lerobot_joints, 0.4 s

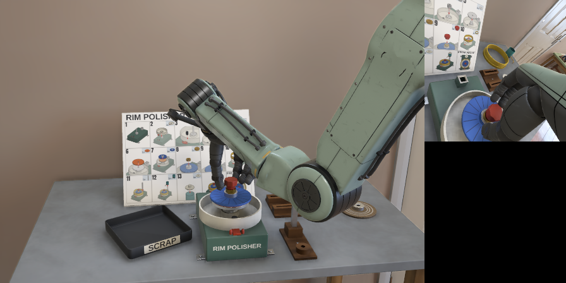R joints -10 19 93 -39 -106 75, 615 -34 166, 0 0 -100, 21 -98 0, 44, tips 19 25 149, 27 88 150, 5 88 150, -16 88 146. Torso joints 765. Base. Camera -258 573 643, 79 -51 -34, -54 -84 1
{"j1.pos": -9.5, "j2.pos": 18.5, "j3.pos": 93.1, "j4.pos": -38.6, "j5.pos": -105.6, "j6.pos": 74.7, "grip.pos": 38, "thumb_x.pos": 18.9, "thumb_y.pos": 24.6, "thumb_z.pos": 149.0, "index_x.pos": 27.2, "index_y.pos": 87.8, "index_z.pos": 150.0, "middle_x.pos": 5.2, "middle_y.pos": 87.8, "middle_z.pos": 149.9, "ring_x.pos": -16.1, "ring_y.pos": 88.0, "ring_z.pos": 145.6, "t1.pos": 765.0, "forward.pos": 0.0, "left.pos": 0.0, "turn_left.pos": 0.0}

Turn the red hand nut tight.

{"j1.pos": -4.4, "j2.pos": 9.4, "j3.pos": 105.9, "j4.pos": -25.4, "j5.pos": -87.8, "j6.pos": 40.2, "grip.pos": 38, "thumb_x.pos": 19.0, "thumb_y.pos": 24.7, "thumb_z.pos": 149.1, "index_x.pos": 27.1, "index_y.pos": 87.6, "index_z.pos": 150.0, "middle_x.pos": 5.2, "middle_y.pos": 87.7, "middle_z.pos": 149.9, "ring_x.pos": -16.1, "ring_y.pos": 87.7, "ring_z.pos": 145.5, "t1.pos": 765.1, "forward.pos": 0.0, "left.pos": 0.0, "turn_left.pos": 0.0}
